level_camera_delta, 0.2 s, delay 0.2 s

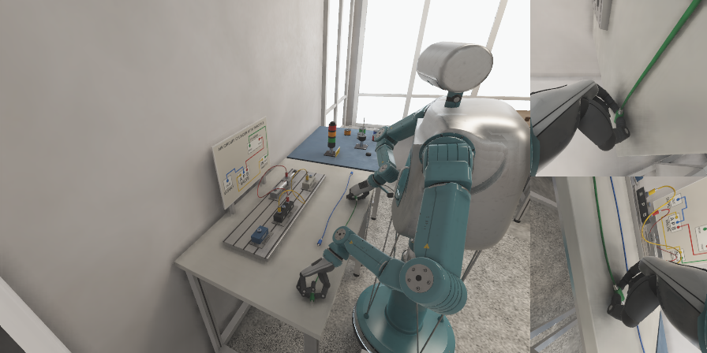R 384 740 1006, 1 90 44, -100 0 2, 2, tips 18 34 106, 19 58 107, 7 44 64. L 84 738 484, -12 77 -63, 98 0 -19, 2, tips 18 -34 106, 18 -59 107, 7 -44 65. Base. Camera 1589, -4 49 87, 100 9 0

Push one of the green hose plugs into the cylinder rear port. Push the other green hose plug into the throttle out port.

R496475504495502503498t501508497i501492498m500501499 L499470508505499500498t500492496i502510495m500499498 B500500500
